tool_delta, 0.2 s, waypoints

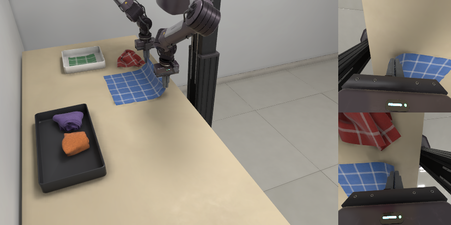R -126 737 1485, 2 100 -5, 93 0 37, 2. L -19 736 1217, -5 99 13, -93 0 -37, 2. Base. Camera 803, 0 60 80, 100 0 0

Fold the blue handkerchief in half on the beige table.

R500491488498500500501 L498508488502500500501 B500500500
